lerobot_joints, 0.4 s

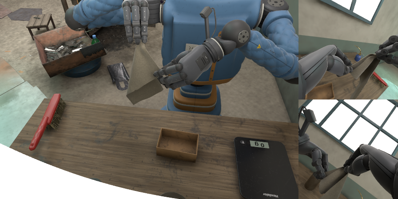R joints 106 61 -56 135 44 -74 63, 542 -201 1187, 73 16 -67, 65 14 74, 0, tips 15 38 124, 24 49 124, 6 49 125, -13 48 121. L joints 91 9 -55 93 58 -61 85, 581 -146 1102, -11 -82 -56, -98 17 -6, 0, tips 17 -39 124, 24 -51 125, 6 -47 125, -13 -48 121. Torso joints 233. Camera 1049 -84 1478, -69 -14 -71, -17 99 -4
{"right_j1.pos": 105.8, "right_j2.pos": 60.9, "right_j3.pos": -55.8, "right_j4.pos": 135.4, "right_j5.pos": 43.7, "right_j6.pos": -73.7, "right_j7.pos": 63.4, "right_grip.pos": 0, "right_thumb_x.pos": 15.0, "right_thumb_y.pos": 38.3, "right_thumb_z.pos": 124.3, "right_index_x.pos": 23.6, "right_index_y.pos": 48.7, "right_index_z.pos": 124.4, "right_middle_x.pos": 5.6, "right_middle_y.pos": 49.4, "right_middle_z.pos": 125.5, "right_ring_x.pos": -12.6, "right_ring_y.pos": 47.8, "right_ring_z.pos": 121.1, "left_j1.pos": 90.6, "left_j2.pos": 9.5, "left_j3.pos": -54.7, "left_j4.pos": 93.0, "left_j5.pos": 57.9, "left_j6.pos": -60.7, "left_j7.pos": 84.7, "left_grip.pos": 0, "left_thumb_x.pos": 16.7, "left_thumb_y.pos": -38.7, "left_thumb_z.pos": 124.0, "left_index_x.pos": 23.8, "left_index_y.pos": -51.3, "left_index_z.pos": 125.2, "left_middle_x.pos": 5.6, "left_middle_y.pos": -47.5, "left_middle_z.pos": 124.8, "left_ring_x.pos": -12.6, "left_ring_y.pos": -47.6, "left_ring_z.pos": 121.4, "t1.pos": 232.9}

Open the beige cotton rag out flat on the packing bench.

{"right_j1.pos": 105.8, "right_j2.pos": 60.9, "right_j3.pos": -55.8, "right_j4.pos": 135.4, "right_j5.pos": 43.7, "right_j6.pos": -73.6, "right_j7.pos": 63.4, "right_grip.pos": 0, "right_thumb_x.pos": 19.1, "right_thumb_y.pos": 62.0, "right_thumb_z.pos": 114.9, "right_index_x.pos": 22.8, "right_index_y.pos": 36.4, "right_index_z.pos": 119.2, "right_middle_x.pos": 5.6, "right_middle_y.pos": 41.8, "right_middle_z.pos": 121.6, "right_ring_x.pos": -13.1, "right_ring_y.pos": 48.5, "right_ring_z.pos": 121.1, "left_j1.pos": 95.3, "left_j2.pos": 11.4, "left_j3.pos": -55.3, "left_j4.pos": 94.7, "left_j5.pos": 59.4, "left_j6.pos": -66.1, "left_j7.pos": 80.7, "left_grip.pos": 0, "left_thumb_x.pos": 19.0, "left_thumb_y.pos": -60.9, "left_thumb_z.pos": 114.6, "left_index_x.pos": 22.9, "left_index_y.pos": -37.2, "left_index_z.pos": 119.4, "left_middle_x.pos": 5.6, "left_middle_y.pos": -41.4, "left_middle_z.pos": 121.6, "left_ring_x.pos": -12.1, "left_ring_y.pos": -47.6, "left_ring_z.pos": 121.3, "t1.pos": 232.7}
